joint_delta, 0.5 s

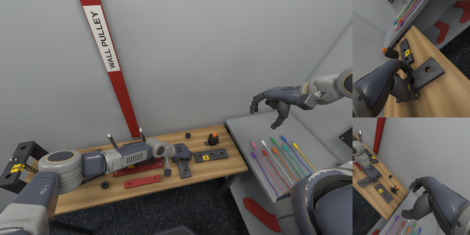R joints 103 88 -69 115 100 -73 -2, 372 -372 1145, 0 1 -100, 97 26 0, 63, tips 16 7 125, 24 86 126, 6 86 126, -10 40 66, -22 39 59. L joints 4 58 -105 58 88 -24 -43, 459 -123 776, 16 -3 -99, -3 100 -3, 54, tips 14 -12 125, 24 -81 126, 7 -81 126, -10 -40 66, -22 -39 60. Torso joints 649. Base. Head -12 48. Camera 110 -19 1509, 66 -14 -74, -22 -98 0

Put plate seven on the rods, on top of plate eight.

R500500500500500500500499t500500500i500500500m500500500r500500500l500500500 L502498501499502501495481t503466492i498519496m499519494r500500497l501500497 B500500500
